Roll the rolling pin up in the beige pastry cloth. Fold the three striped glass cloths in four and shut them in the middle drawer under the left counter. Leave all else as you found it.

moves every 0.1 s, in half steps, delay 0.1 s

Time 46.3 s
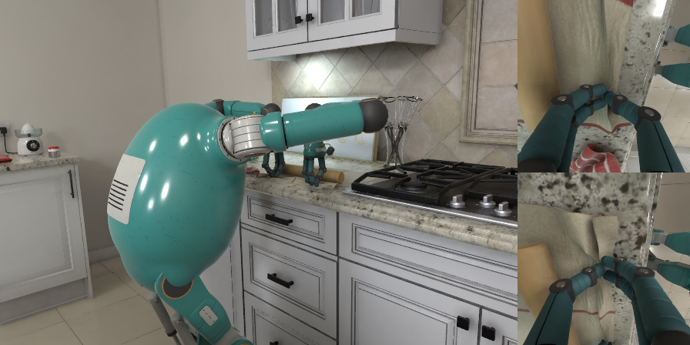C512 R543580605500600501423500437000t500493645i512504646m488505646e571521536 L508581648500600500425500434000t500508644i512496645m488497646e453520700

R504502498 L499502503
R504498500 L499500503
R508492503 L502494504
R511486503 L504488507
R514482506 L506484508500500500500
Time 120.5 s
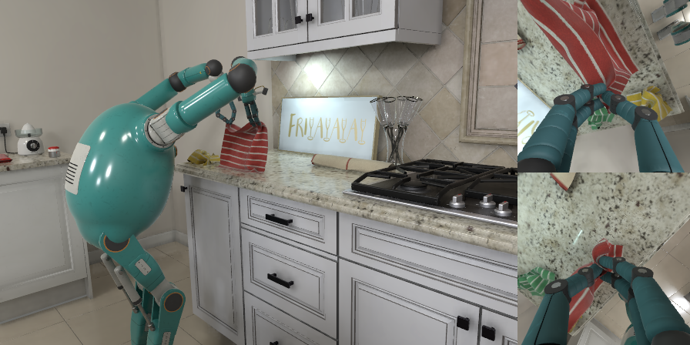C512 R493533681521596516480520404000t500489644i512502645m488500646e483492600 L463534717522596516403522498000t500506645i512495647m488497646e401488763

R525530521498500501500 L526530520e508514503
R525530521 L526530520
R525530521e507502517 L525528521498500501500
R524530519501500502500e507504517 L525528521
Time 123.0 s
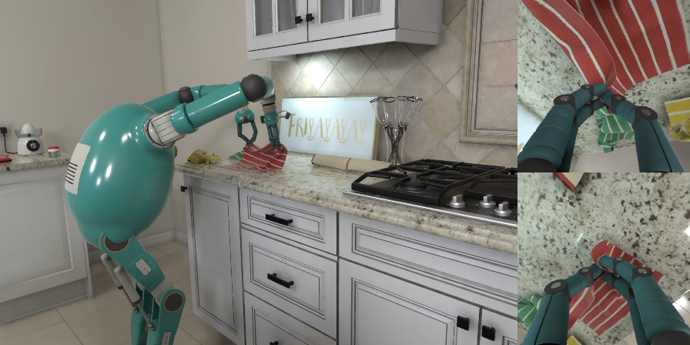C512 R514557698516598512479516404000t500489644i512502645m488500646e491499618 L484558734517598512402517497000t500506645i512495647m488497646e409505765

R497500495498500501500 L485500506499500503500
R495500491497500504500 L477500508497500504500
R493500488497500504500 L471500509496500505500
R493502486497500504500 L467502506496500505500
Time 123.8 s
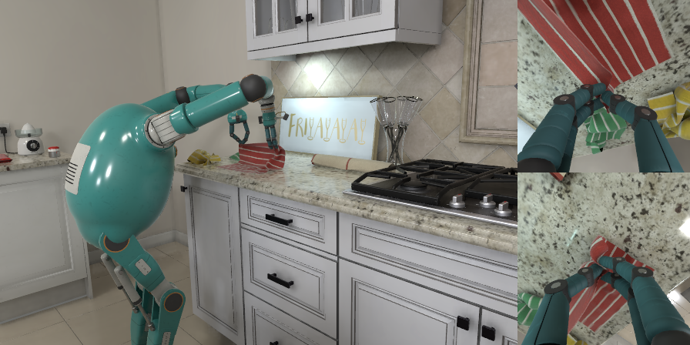C512 R510558694512599510479512403000t500489644i512502645m488500646e491499616 L474558734513599508401513497000t500505645i512495647m488496647e404505771

R486514478497502504500e497498486 L470514495500502504500
R486516478496502502500e498500488 L469518494500502504500
R486518478496502502500 L470520491501502506500
R487520475496502502500 L470522491499502507500
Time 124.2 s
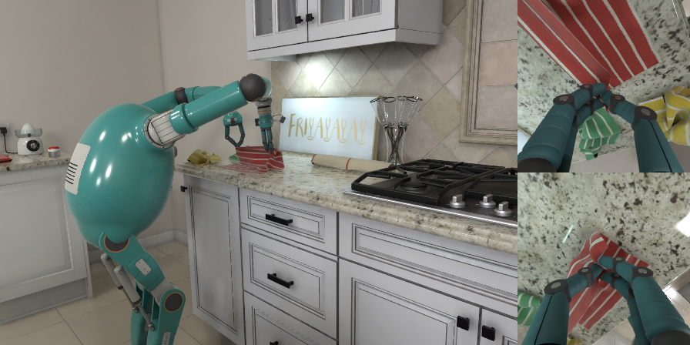C512 R506560691510599509480511403000t500489644i512502645m488500646e491499614 L469561732512599507401512499000t500505645i512495647m488496647e402505773

R490520476496502502500 L472520494500502504500e493502508
R492516481 L478518498500502504500e496500505
R499510485496502500500 L485512501m500521488
R505506488 L488506504
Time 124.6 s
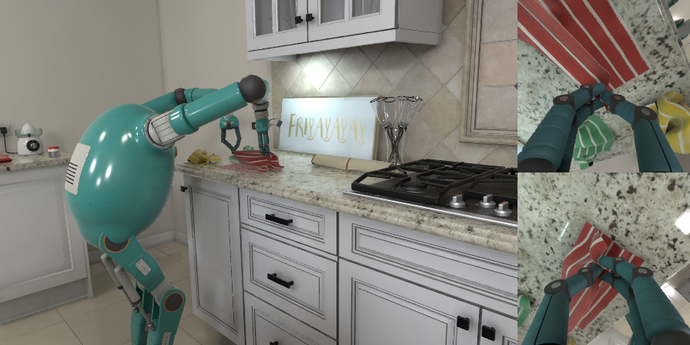C512 R502564689508599508479509403000t500489644i512502645m488500646e491500611 L465564729510599505400510501000t500505645i512495647m488496647e401506775

hold
hold
hold
L496504509
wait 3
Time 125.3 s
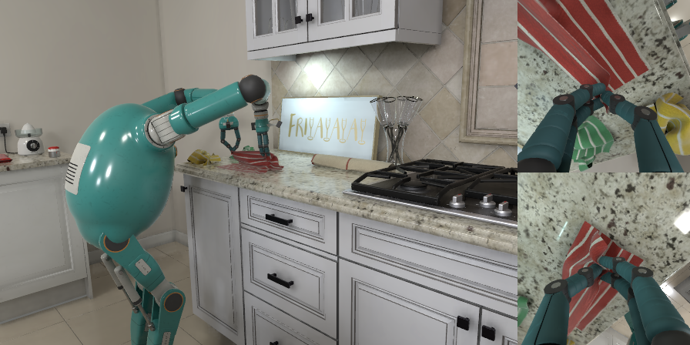C512 R502564688508599507479508403000t500489644i512502645m488500646e491500611 L464565728509599505400509501000t500505645i512495647m488496647e401506775

hold
hold
hold
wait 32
R503504492 L491506505
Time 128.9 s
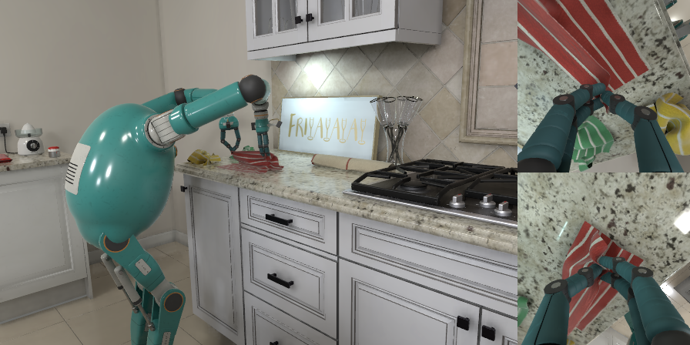C512 R502564688508599507479508403000t500489644i512502645m488500646e491500611 L464565728509599505400509501000t500505645i512495647m488496647e401506775

R497506490497500499500 L486508503503502505500
R489510488496496502500 L481512499501504506500
R485512488496494502500 L479516495
R482516487495494503500 L478518493500504504500
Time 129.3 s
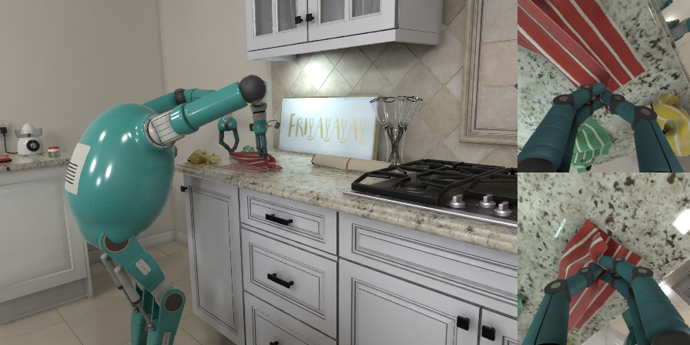C512 R499566687506600506482507402000t500489644i512502645m488500646e491500611 L462566727508600504400508503000t500505645i512495647m488496647e401507775

R480518488495494503500 L477518492499504507500
R482518487495494503500 L477520492499504507500
R484520486496494502500 L479522491498504505500
R485522485496494502500 L482524491498502505500
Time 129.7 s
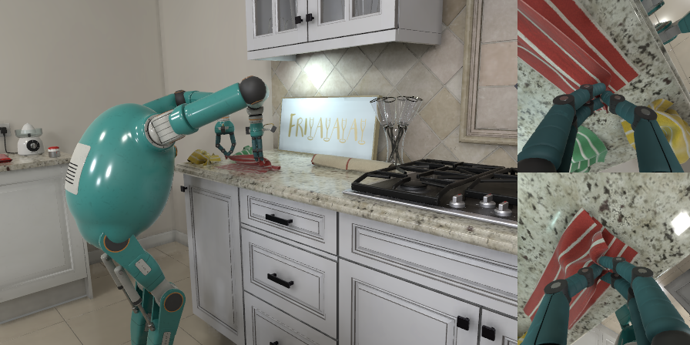C512 R495569686504600504486505401000t500489644i512502645m488500646e491501610 L458570725505600503400505506000t500505645i512495647m488496647e401508776

R488522486496496505500 L482524491498502505500
R488524486496496505500 L482524491498502505500
R489526488495496503500 L486524494498502505500
R492522489496496502500 L488522495
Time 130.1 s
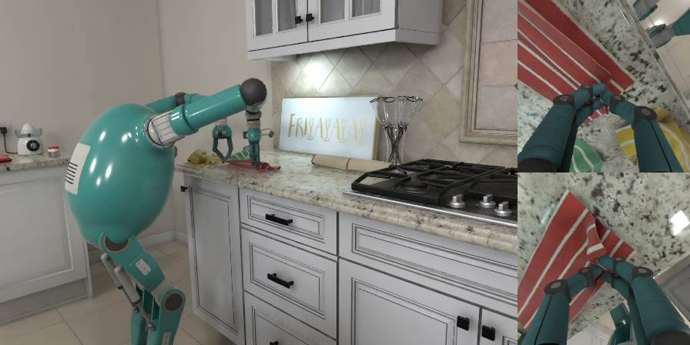C512 R491574683501600501490502400000t500489644i512502645m488500646e491503610 L454575722502600501400502507000t500505645i512495647m488496647e401511777

R495514491 L490516498499502503500
R499508494498500501500 L493508499
R503504496 L496504502
hold
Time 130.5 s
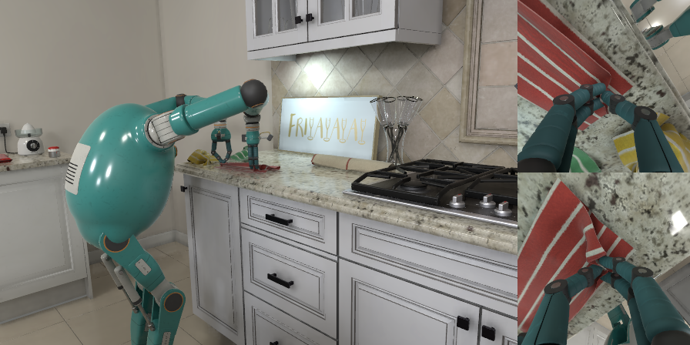C512 R489577682500600501492501400000t500489644i512502645m488500646e492504610 L452577721501600500400501508000t500505645i512495647m488496647e401513777

L499502503
Ri500482490m500482489 Lt500476485i500523488m500520488
R502502495t500514492i500492494m500492494 L496502502t500487491i500512493m500511493
R500502496t500496499i500512500m500513500 L496504500t500507498i500493498m500491498
R499502494t500483501i500524501m500526501 L496504500t500522501i500481500m500480500
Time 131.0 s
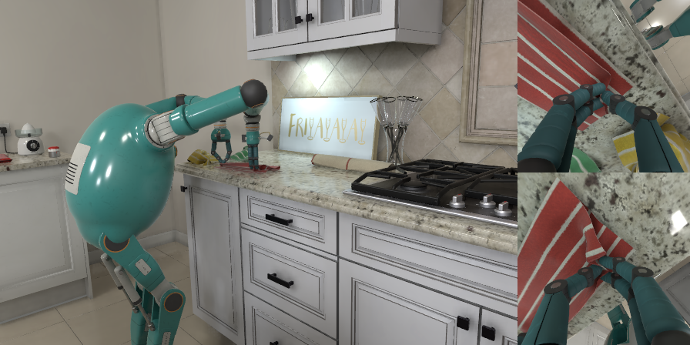C512 R489577682500600500492500400000t500489644i512502645m488500645e492504610 L452578721501600500400501508000t500505644i512494647m488495647e401513777

Rt500479502i500527501m500525501 L496502500t500525502i500477500m500477500
R498500496i500520501m500522501
R497498499t500493501i500509501m500511501 L498498496t500508500i500491500m500491500
R497496499m500505500 L498496496t500502500
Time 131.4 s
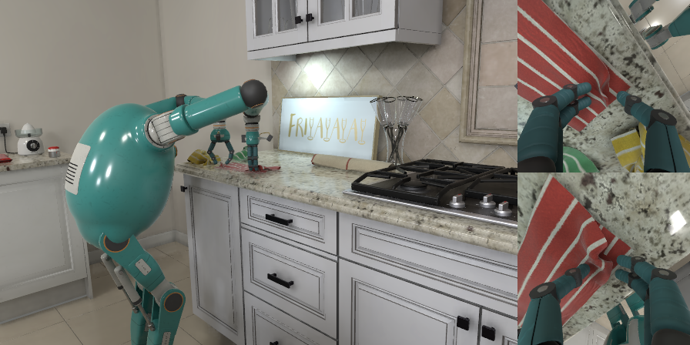C512 R489577681500600500492500400040t500470645i512528646m488526646e492504609 L451578721500600500400500508039t500529646i512473647m488473647e401513777

R497494499m500501500 L499492498
R499490498 L499490498
R499486498 L499486498
R499480498e495488498 L497480499
